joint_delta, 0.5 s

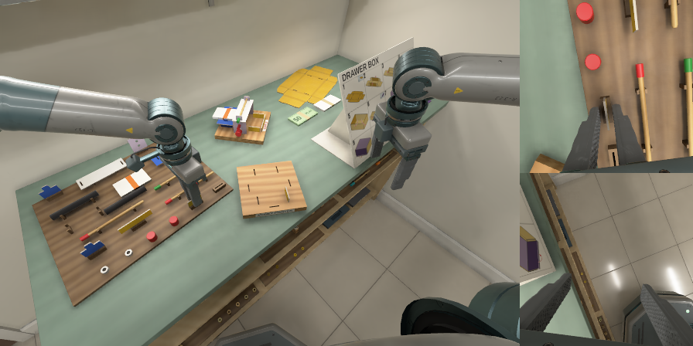R joints 110 72 -112 129 -93 94 -29, 444 -435 125, -2 -21 -98, -100 9 0, 100. L joints 99 23 -113 111 -89 68 -154, 532 66 41, 0 0 -100, 86 51 0, 19. Torso joints 654. Base. Camera 131 -21 576, 63 -16 -76, -24 -97 0

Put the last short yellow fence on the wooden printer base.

L509502506503512507497481
